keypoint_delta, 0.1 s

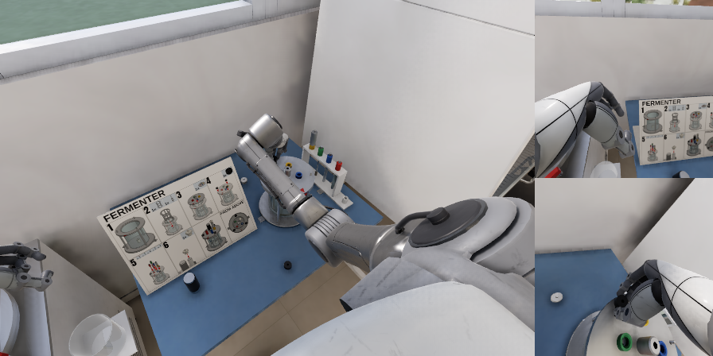R 25 651 681, -2 100 -1, 40 1 92, 19, tips 16 33 134, 26 69 136, 6 68 134, -11 46 60. L -437 495 208, 40 82 41, 72 0 -70, 18, tips 16 -27 122, 18 -75 123, 7 -47 80, -11 -43 71. Base. Head -34 48. Camera 1618, 0 75 67, 100 0 0

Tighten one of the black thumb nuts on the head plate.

R497499501501500521507499479t500509498i499495498m500498499r500500500 L500500500497500503503500496t500500500i500500500m500500500r500499500 B500500500 E500500
